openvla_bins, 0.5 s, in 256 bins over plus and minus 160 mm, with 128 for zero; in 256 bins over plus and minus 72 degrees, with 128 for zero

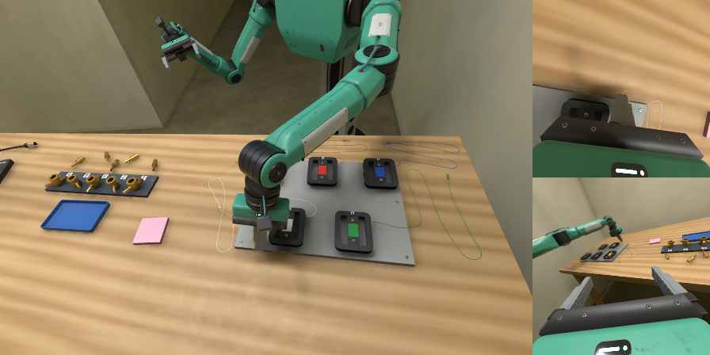R -307 -429 988, 38 75 -54, -90 43 -3, 110. L -14 150 600, -4 84 54, -99 -10 8, 0. Camera 586, -13 -66 -74

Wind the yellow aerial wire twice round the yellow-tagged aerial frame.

128 128 128 128 128 128 255 154 120 125 137 124 118 2
